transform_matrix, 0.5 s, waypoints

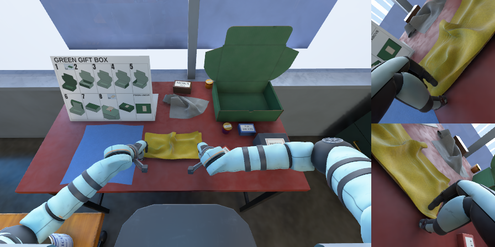R 381 -66 813, 0 0 -100, 99 14 0, 12, tips 13 22 105, 13 56 105, 5 37 62. L 390 175 814, 1 -1 -100, -98 20 -1, 12, tips 12 -22 104, 13 -56 105, 6 -37 62. Base. Head 0 52. Camera 86 0 1465, 58 0 -81, 0 -100 0
right matrix: -0.144 0.990 0.000 0.381 0.990 0.144 -0.003 -0.066 -0.003 0.000 -1.000 0.813; gripper: 0.012; thumb: 0.013 0.022 0.105; index: 0.013 0.056 0.105; middle: 0.005 0.037 0.062
left matrix: -0.204 -0.979 0.009 0.390 -0.979 0.204 -0.007 0.175 0.005 -0.010 -1.000 0.814; gripper: 0.012; thumb: 0.012 -0.022 0.104; index: 0.013 -0.056 0.105; middle: 0.006 -0.037 0.062
base: 0.000 0.000 0.000
head: -0.002 0.909

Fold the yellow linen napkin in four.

right gripper: 0.000; thumb: 0.013 0.031 0.105; index: 0.013 0.049 0.105
left gripper: 0.003; thumb: 0.013 -0.030 0.104; index: 0.013 -0.050 0.105; middle: 0.006 -0.037 0.063
